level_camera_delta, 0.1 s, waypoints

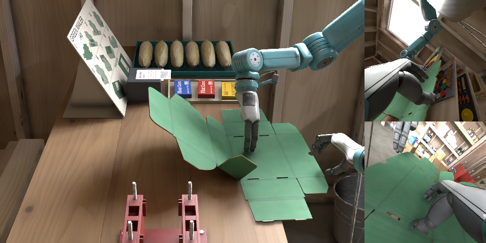R 192 756 1260, -1 100 -1, -6 -1 -100, 66, tips 16 4 124, 22 84 125, 4 86 125. L 375 745 1138, -37 81 45, 33 57 -75, 44, tips 15 -18 125, 21 -76 125, 4 -76 125. Base. Camera 772, 0 48 88, 100 0 0

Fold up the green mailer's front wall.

R502514503501501500498t499503500i500501500m500500501 L501518520500500499501t501500500i500499499m500500500 B500500500
